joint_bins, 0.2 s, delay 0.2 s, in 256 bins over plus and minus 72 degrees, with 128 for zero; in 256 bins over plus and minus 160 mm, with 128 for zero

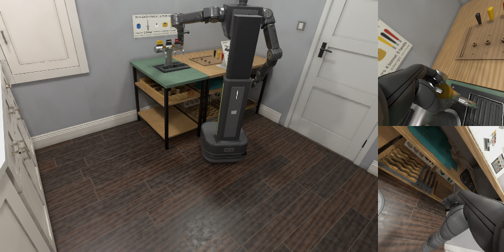R joints -40 13 0 83 1 -11 -2, 164 -298 660, -7 -19 -98, 99 13 -10, 81, tips 13 -10 103, 18 89 104, 3 90 105, -11 90 102, -24 88 86. L joints 53 73 -71 91 69 -39 16, 535 413 992, -2 0 -100, -99 13 2, 28, tips 13 -19 104, 21 -60 105, 4 -59 105, -8 -34 49, -18 -34 44. Torso joints 862. Base. Camera -1794 636 1515, 83 -12 -55, -12 -99 5

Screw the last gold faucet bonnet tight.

128 128 128 128 128 128 128 255 128 128 128 128 128 128 128 128 128 128 128 128 128 128 128 131 117 134 106 145 100 78 42 128 128 128 128 128 128 128 128 128 128 128 128 128 128 128 128 128 128 128
